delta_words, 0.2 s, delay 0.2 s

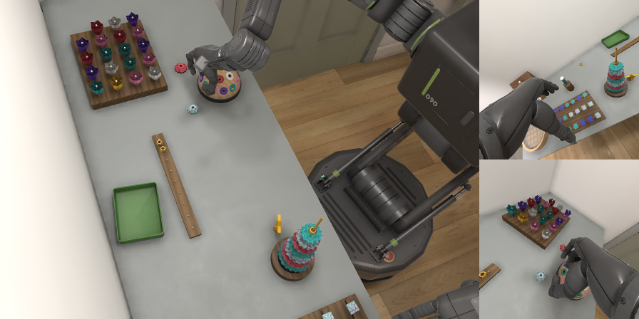R -21 882 688, -19 97 -13, -54 1 84, 24, tips 16 19 107, 16 74 108, 7 43 75, -10 40 66, -21 39 59. L 364 685 118, -3 100 8, 92 0 39, 96, tips 15 12 123, 21 -106 124, 4 -106 125, -13 -107 122, -28 -104 102. Camera 978, 8 88 47, 100 -9 0

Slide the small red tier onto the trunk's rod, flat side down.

R left 47 down 40 away 89 tipaway 1 cw 10 open 1t501500500i500499500m500500500r500500500l500500500 L right 0
